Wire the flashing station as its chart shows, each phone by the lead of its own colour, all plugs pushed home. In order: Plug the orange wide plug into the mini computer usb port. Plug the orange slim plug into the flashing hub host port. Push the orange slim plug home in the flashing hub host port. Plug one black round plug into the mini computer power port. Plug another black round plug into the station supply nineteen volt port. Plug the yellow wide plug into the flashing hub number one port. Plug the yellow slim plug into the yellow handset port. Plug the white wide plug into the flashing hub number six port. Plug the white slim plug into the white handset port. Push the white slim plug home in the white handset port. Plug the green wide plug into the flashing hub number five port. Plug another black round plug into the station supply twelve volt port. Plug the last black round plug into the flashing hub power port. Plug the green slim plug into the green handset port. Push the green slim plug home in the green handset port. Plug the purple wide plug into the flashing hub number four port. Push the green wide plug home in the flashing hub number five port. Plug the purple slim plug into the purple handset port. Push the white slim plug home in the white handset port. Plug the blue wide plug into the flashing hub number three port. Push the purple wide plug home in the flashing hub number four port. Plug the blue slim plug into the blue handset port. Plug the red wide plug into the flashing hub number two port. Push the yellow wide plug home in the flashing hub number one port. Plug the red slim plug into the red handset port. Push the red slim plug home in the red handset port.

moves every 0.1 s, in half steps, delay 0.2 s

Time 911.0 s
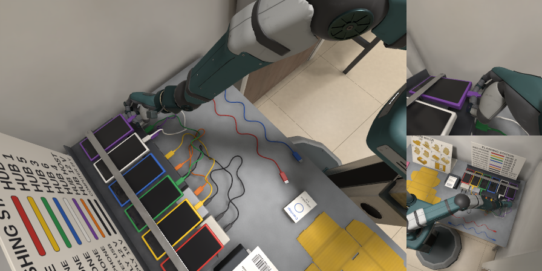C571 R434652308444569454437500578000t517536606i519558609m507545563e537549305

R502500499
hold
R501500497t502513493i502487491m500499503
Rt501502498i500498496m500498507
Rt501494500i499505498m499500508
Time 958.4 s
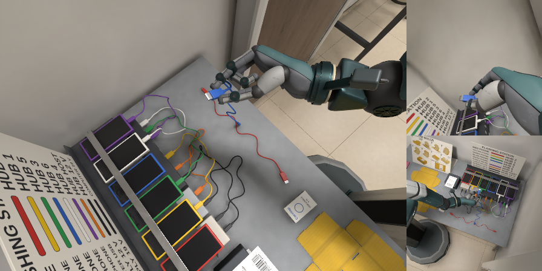C571 R500580292411524462461500592003t513534625i516559626m506545562e599493276

R447530541500504500500t503522493i503479492
R450520546500506500500t503522492i502480492
R453510551500506500500
R455504555502506499500
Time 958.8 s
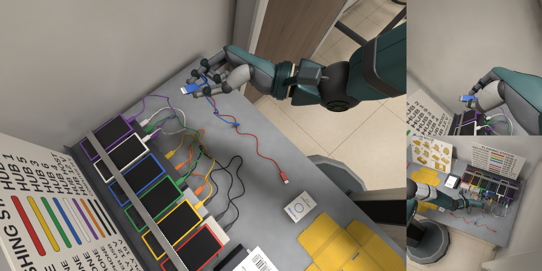C571 R489587299410524464463500593003t512534625i519559626m506545562e590501280

R456500556502506499500
R457500558500506500500
R459500554500506500500
R475498537
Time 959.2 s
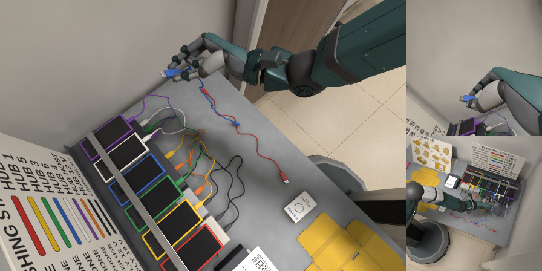C571 R479589310409524468467500594003t512534625i516559626m506545562e586507284

hold
R503498505t505519494i503482493
Rt504513496i502487496
Rt504511497i502489497
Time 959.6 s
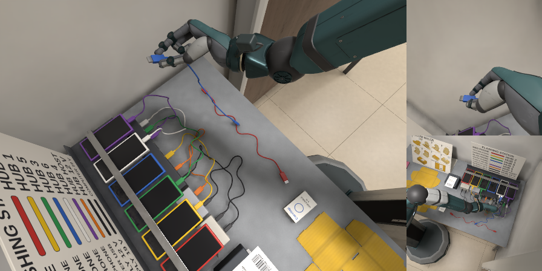C571 R473589317408524470469500595003t512534625i516559626m506545562e583510286

hold
Rt502512497
Ri502488496
R495490498
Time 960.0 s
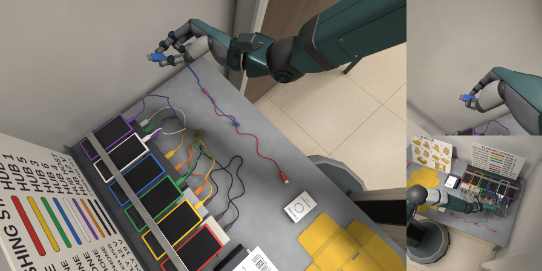C571 R473589317408525471470500595003t514534625i516560626m506545562e584510287

R484470495
R472456495500498500500
R463456495500498500500
R455472497500498500500
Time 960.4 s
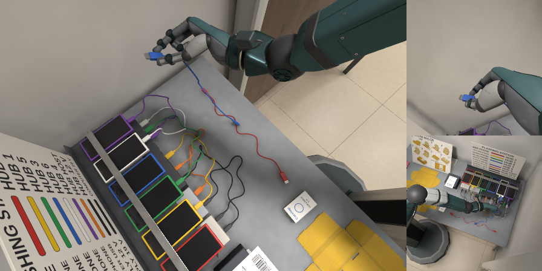C571 R473587317408524470469500595004t514534625i516559626m506545562e584510286

R448492501500498500500
R447510504500498500500
R449522507t501514496i502487496
R456532511t501516495i502485495
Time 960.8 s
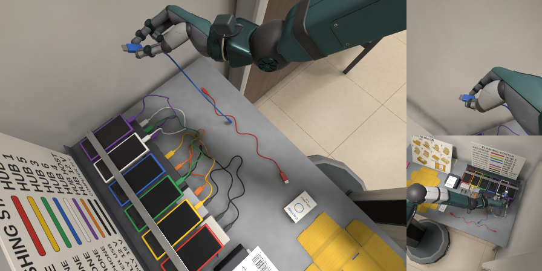C571 R465580316408524469468500595004t514534625i516559626m506545562e583511285

R461540512t501518494i502483494
R472536511t501519493i502481493
Rt502521493i503480492
Rt502519494i503481493
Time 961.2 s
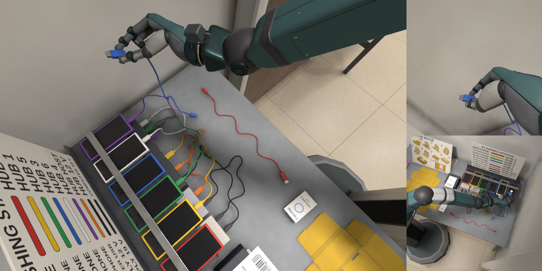C571 R453586318409525468467500594003t513534625i516559626m506545562e577521286

Rt502513496i502487495
Rt502511497i502489497
hold
hold
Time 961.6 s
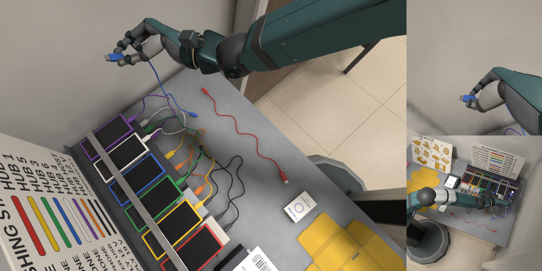C571 R452589318409524468467500594003t512534625i515559626m506545562e575524287

Ri502488496
hold
hold
hold
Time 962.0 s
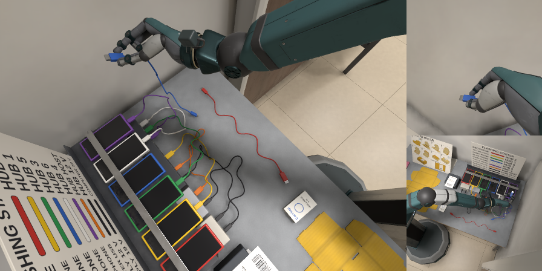C571 R452589319409524468467500594003t512534625i516560627m506545562e575524287

R502502504
R514506517502502499500
R527512533501506497500
R535518543502506495500
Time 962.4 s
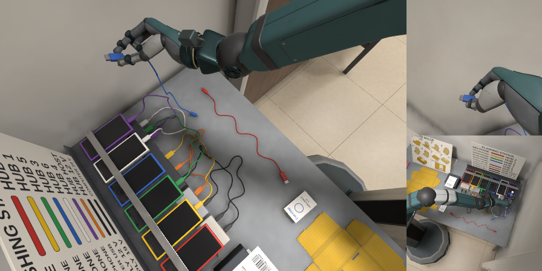C571 R452589319409524468467500594003t512534625i516559626m506545562e575524287

R532522542502506495500
R528528539502506492500
R526534536502506492500
R525540532503504489500
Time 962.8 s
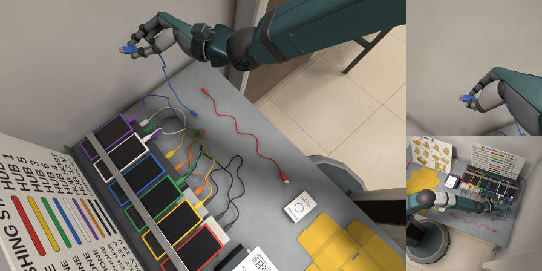C571 R457591325408527471470500595003t512534625i516559626m506545562e577523290

R521544530503504489500
R518546524503502489500
R516550521503502489500
R512552514504500486500
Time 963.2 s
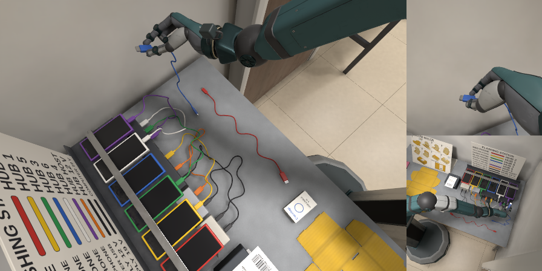C571 R462599332409533475473500596003t512534625i516559626m506545562e577524293

R508554507504498486500
R506556503503498485500
R504554503504498486500
R505554502504496486500
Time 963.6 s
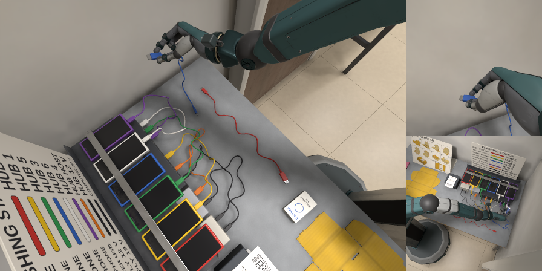C571 R465611336413543476473500596003t512534625i516559626m506545562e576529296

R504550500504496486500
R503532501
hold
hold
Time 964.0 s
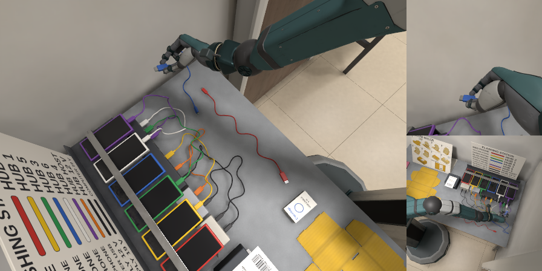C571 R466623336418552475471500596003t512534625i516559626m506545562e574534297

hold
hold
R500500500
Rt503512496
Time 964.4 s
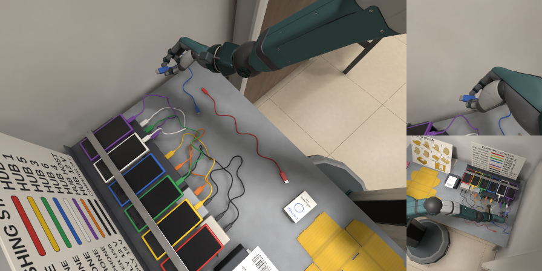C571 R466624336419553475471500596003t512534625i516559626m506545562e574535297

hold
hold
hold
hold
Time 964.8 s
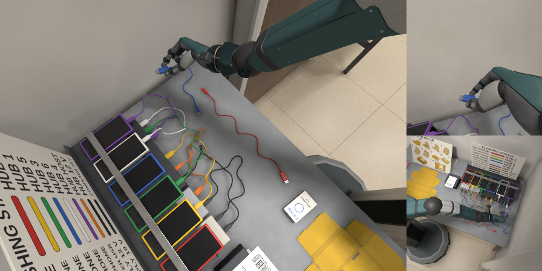C571 R466624336419553475471500596003t513534625i516559626m506545562e574535297

hold
R507532484503496494500
R512564468503492489500
R515582460505490488500
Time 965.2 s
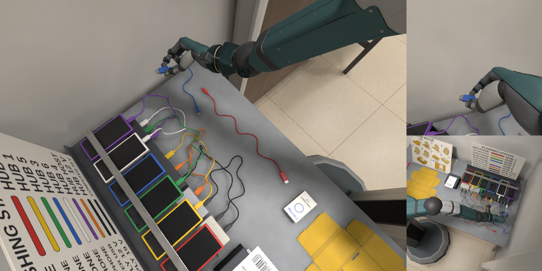C571 R466624336419553475471500596003t513534625i516559626m506545562e574535297

R513580461505490488500
R510580460504490486500
R506578460502490487500
R496572463499492487500
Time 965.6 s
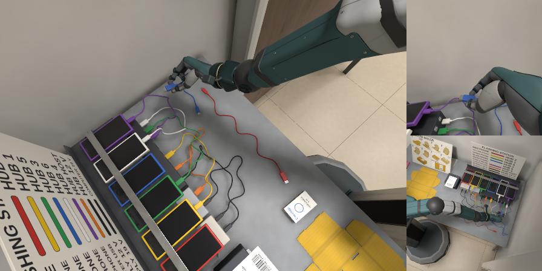C571 R469639329425560473465499594003t513534625i516559626m506545562e572542295

R486562467499492487500
R477552467499492489500t502513496
R473544467500492491500t501512497
R467530468499494494500t502514496i502487496
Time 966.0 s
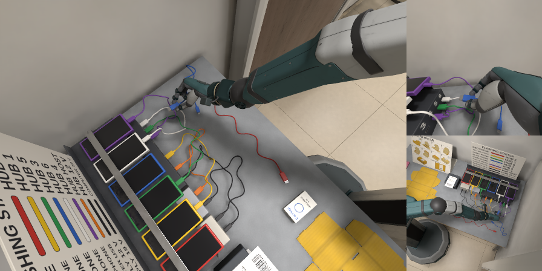C571 R469653322431566469460502592003t513534625i516559626m506545562e569552293

R464518467498494496500t502516495i502485495
R467512468499494498500t503518494i502483494
R471510468500494500500t502512497i501489497
R481512469500494500500
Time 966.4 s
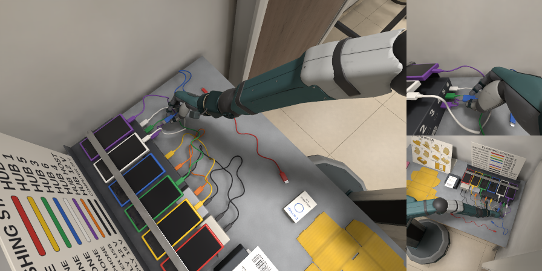C571 R463661315437569465456505589003t513534625i516559626m506545562e567561289

R494516473
R503516476501496502500i502488496
R503518476
R499518478500498500500
